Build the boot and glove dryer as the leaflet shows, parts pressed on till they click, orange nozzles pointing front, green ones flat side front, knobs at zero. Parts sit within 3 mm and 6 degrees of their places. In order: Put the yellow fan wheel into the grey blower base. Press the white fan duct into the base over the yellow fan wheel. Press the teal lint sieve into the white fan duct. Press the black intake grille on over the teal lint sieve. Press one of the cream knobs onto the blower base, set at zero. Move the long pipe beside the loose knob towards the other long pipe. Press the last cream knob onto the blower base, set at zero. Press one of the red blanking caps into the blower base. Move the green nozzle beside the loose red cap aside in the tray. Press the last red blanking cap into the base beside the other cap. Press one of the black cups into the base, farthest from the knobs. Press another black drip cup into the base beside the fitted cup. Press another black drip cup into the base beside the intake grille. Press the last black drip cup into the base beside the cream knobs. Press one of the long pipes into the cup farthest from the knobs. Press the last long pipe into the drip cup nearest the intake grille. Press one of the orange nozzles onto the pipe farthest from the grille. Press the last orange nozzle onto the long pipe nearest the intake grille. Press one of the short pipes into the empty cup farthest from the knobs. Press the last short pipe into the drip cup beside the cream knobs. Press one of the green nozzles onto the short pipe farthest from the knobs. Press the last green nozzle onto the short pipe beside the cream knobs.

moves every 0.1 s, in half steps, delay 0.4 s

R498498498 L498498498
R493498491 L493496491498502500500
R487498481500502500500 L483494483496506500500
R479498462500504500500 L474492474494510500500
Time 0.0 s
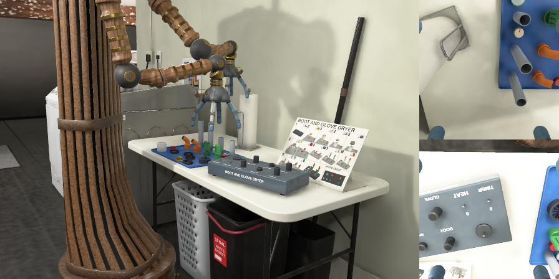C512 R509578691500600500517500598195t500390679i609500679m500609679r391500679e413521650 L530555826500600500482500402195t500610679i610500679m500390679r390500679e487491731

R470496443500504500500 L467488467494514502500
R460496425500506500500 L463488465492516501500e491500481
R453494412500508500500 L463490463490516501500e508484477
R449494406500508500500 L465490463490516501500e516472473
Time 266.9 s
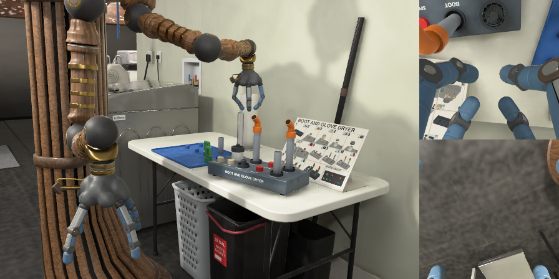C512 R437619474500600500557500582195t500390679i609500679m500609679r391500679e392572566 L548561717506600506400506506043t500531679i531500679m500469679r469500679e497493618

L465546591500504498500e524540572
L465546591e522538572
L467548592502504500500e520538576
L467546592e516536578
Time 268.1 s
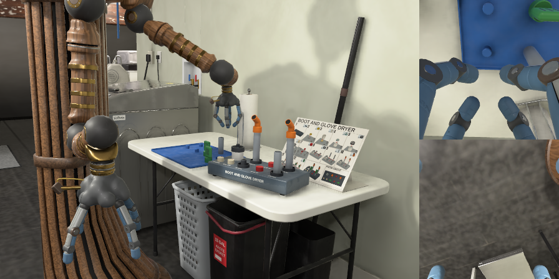C512 R437619474500600500557500582195t500390679i609500679m500609679r391500679e392572566 L527593777507600506401507515043t500531679i531500679m500469679r469500679e513517667

L484526545502502498500
L490518527
L495508512
hold
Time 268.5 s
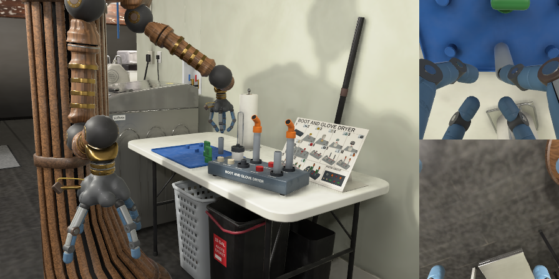C512 R437619475500600500557500582195t500390679i609500679m500609679r391500679e392572566 L520603795508600505402507517043t500531679i531500679m500469679r469500679e512522686

hold
hold
hold
hold
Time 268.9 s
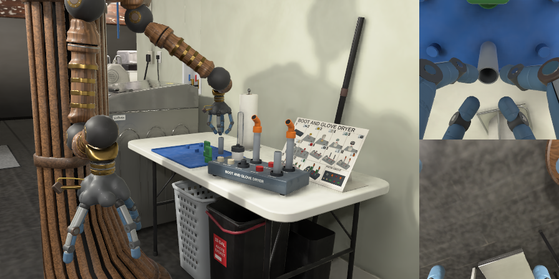C512 R437619475500600500557500582195t500390679i609500679m500609679r391500679e392572566 L518607801508599506402507518043t500531679i531500679m500469679r469500679e510525694

hold
L498498498
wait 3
L496514498
L496532498
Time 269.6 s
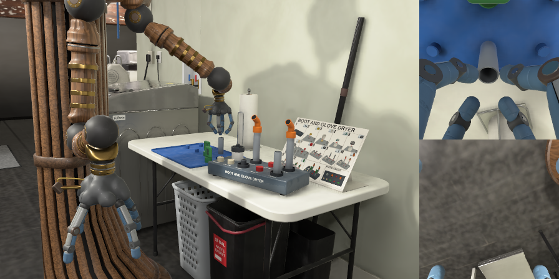C512 R437619475500600500557500582195t500390679i609500679m500609679r391500679e392572566 L518606800509599506402507518043t500531679i531500679m500469679r469500679e510525693

L498540498e492512503
L498538500e494510505
L498530500e494510504
L498522500e494508504
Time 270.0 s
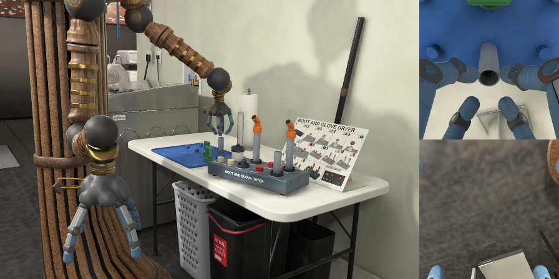C512 R437619474500600500557500582195t500390679i609500679m500609679r391500679e392572566 L518609800508599506402507518043t500531679i531500679m500469679r469500679e510525693

L498510500
hold
hold
Lt500497500i498500500m500502500r502500500
